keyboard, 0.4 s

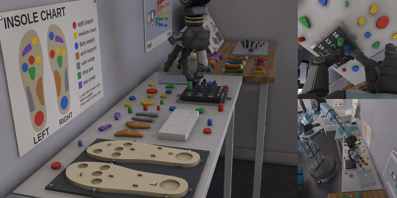R 137 339 1219, -2 100 4, -53 -5 85, 13, tips 0 -20 176, 30 114 166, 0 16 178, -30 113 166. Base. Camera 1210, -1 32 95, 100 3 0

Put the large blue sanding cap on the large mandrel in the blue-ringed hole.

> d1 f5 w1 z3 thumb 0 -4 1 middle 0 4 1
